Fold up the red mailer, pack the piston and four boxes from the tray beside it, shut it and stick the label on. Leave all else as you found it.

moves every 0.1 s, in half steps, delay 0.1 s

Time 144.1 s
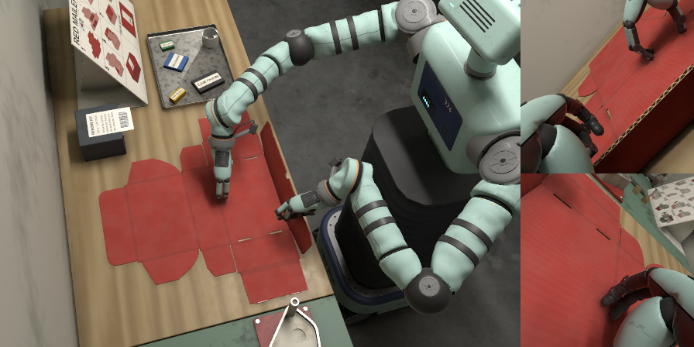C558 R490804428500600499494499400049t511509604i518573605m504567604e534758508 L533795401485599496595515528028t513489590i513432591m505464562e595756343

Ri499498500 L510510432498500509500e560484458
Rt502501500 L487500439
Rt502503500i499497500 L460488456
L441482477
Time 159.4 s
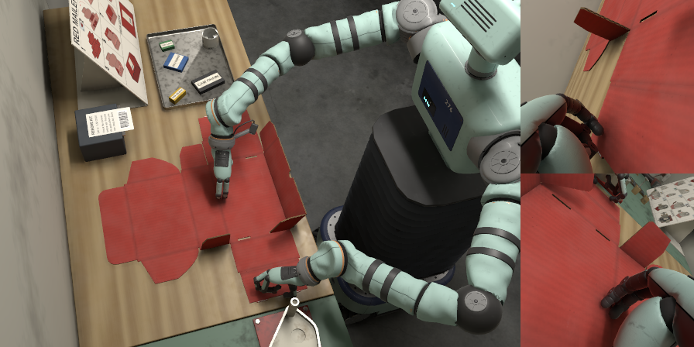C558 R490804428500600499494499400050t510507604i518571605m503568604e534758508 L521807358483595474599515492028t507489591i513432591m505464562e611744331

L496492507t510501500
L496484509t510501500
Rt502507500i500499500 L497476513t510500499
Rt502511500i500497500m500499500 L496472517t510499499
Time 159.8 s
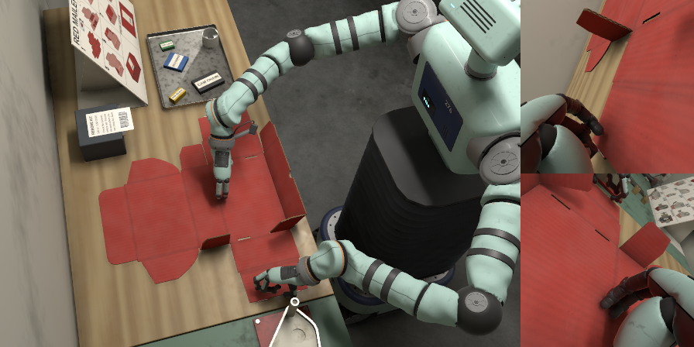C558 R490804428500600499494499400051t511506604i518569605m503568605e534758508 L521805358483595474598515491030t509490591i513432591m505464562e611743330

Rt502513499i500496500m500498500 L495472520
L492470525t511498498
Rt503512499 L491468529
Rt503510500i500497500m500499500 L488470534t512497498e481486507
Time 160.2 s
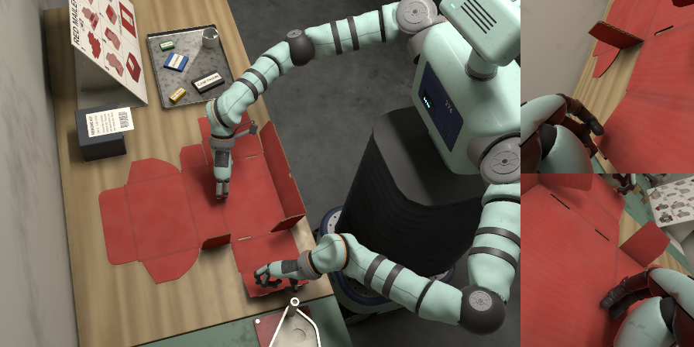C558 R490804428500600499494499400050t510507604i518569605m503568605e534758508 L521799359483595474598515491030t509491592i513432591m505464562e610740330

Rt502507500i500499500 L488472534
Rt502505501m500500501 L493476514t513497498
Ri500500501m500501501 L502482493504498501500t513498498
Rt502503501i500500501 L529488501517506510500t510499498
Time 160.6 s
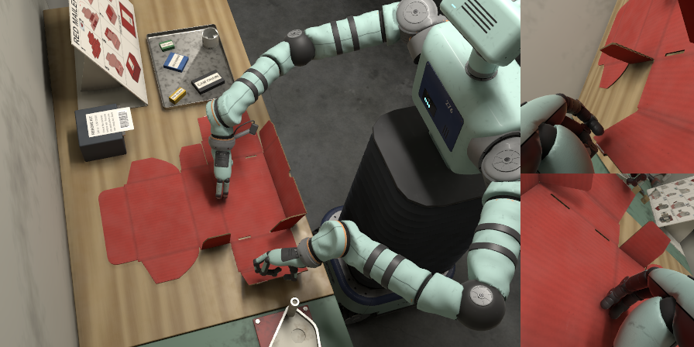C558 R490804428500600499494499400048t510508604i518569605m503568604e534758508 L520793363483595474598515491028t513488591i513432591m505464562e609736331

L556490519530514521500t500501500
Rt502502500i500501500 L572496534535516526500t494502501
Rt502501500 L574508541535516524500t493502501
L558526541524512515500t493501501
